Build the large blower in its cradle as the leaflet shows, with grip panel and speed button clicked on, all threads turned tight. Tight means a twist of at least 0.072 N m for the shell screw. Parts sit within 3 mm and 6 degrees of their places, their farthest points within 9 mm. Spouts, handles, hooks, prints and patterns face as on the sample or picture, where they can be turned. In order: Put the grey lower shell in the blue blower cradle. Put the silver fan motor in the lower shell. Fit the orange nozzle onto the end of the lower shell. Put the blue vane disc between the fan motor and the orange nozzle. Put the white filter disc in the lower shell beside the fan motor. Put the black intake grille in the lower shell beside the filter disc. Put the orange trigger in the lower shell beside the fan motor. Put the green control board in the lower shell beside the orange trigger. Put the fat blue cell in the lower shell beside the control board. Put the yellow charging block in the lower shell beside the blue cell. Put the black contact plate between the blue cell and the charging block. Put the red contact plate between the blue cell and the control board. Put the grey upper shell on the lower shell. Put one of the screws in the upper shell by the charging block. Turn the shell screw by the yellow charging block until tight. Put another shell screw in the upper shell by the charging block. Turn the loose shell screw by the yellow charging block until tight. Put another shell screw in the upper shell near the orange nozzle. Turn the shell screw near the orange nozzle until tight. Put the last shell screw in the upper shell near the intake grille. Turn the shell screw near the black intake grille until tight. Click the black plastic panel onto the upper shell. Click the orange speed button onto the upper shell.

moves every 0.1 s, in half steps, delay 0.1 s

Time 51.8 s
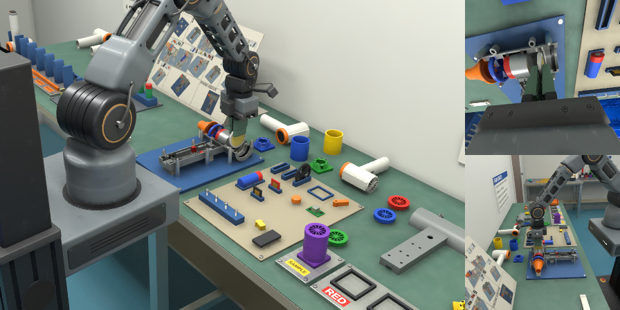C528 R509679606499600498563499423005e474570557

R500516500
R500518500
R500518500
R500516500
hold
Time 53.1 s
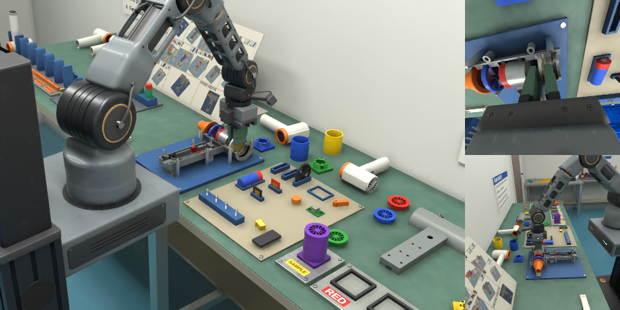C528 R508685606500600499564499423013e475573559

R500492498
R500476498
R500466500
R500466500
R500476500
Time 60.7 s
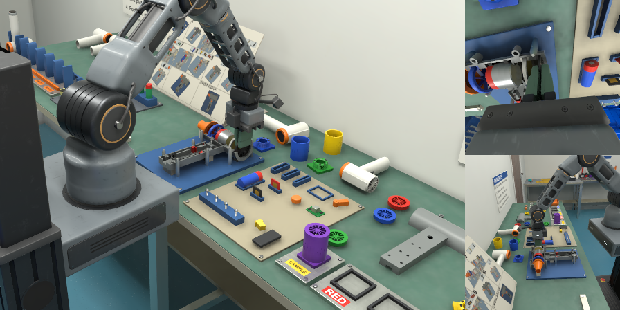C528 R512685602499600500564500423003e477572557

hold
hold
hold
hold
hold
hold
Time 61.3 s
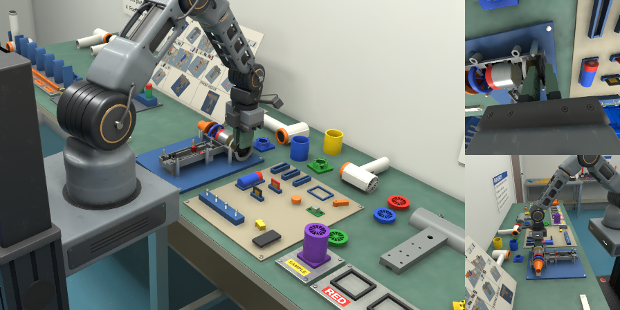C528 R512685602499600500564500423013e477572557

R500490500
R500474500
R500466498
R500468498
R500478500
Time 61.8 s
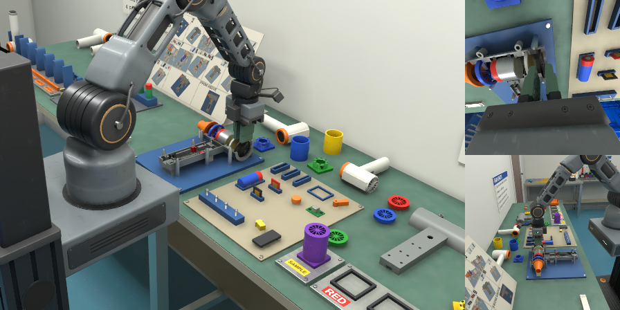C528 R512679602500600500564500423013e476570555

hold
R500498500
hold
R500500500500500500537
R508500495500510500500
R521500484500522500500
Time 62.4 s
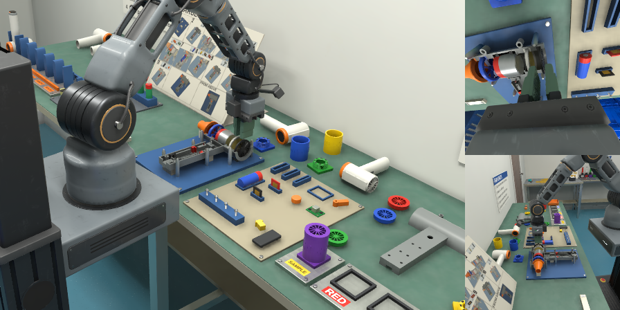C528 R512677602499600500563500423013e475568554

R538500469500538500500
R551500458500552500500
R562500450500562500500
R568500447500568500500
R570500445500570500500
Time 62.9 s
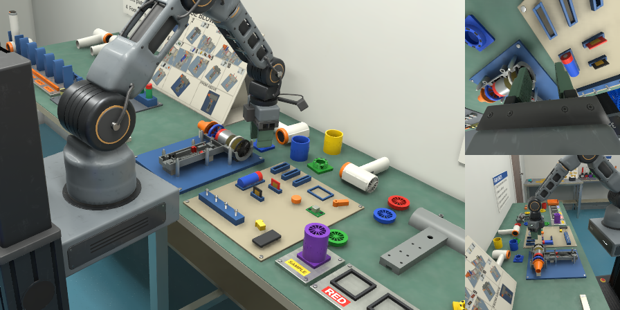C528 R525677592499600500523500403046e480569550

R570500443500572500500
R570500443500572500500
R570500443500572500500
R570500443500572500500
R570500443500570498500
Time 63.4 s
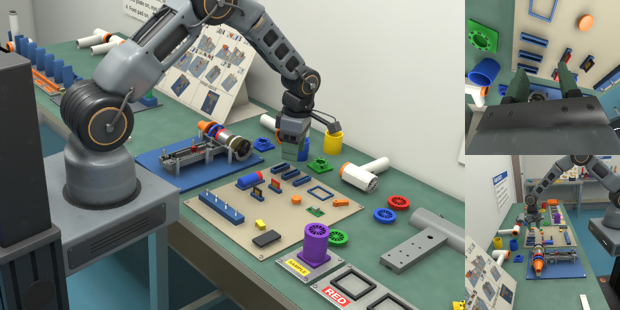C528 R545678577499600501456500410050e490572543

R570500445500570498500
R568500445500572500500
R570506443500572500500
R570514445500570500500
R555532456500556500500
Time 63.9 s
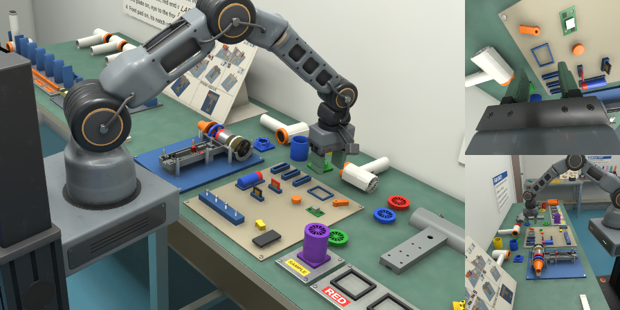C528 R564678562499600501409500458050e499578535

R536554471498536498500
R517560485498520498500
R506548496
R500528500
R500512502
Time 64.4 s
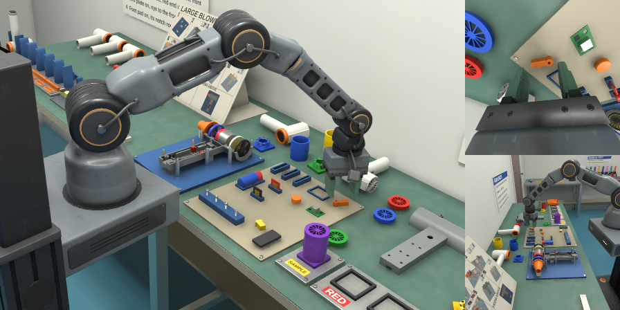C528 R572691556500600500402500482050e507590533

hold
hold
R498500500
R498508500500498500500
R500518500500496502500
R500522500
